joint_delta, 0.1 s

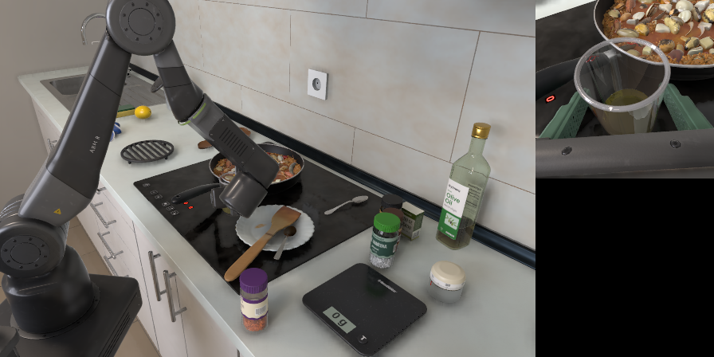R joints 63 41 98 74 63 47, 405 -295 43, 81 30 -50, 34 -94 -1, 84. Torso joints 471. Camera -466 -513 573, 87 12 -47, 14 -99 -1

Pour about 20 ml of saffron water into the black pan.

R497505501505496495500
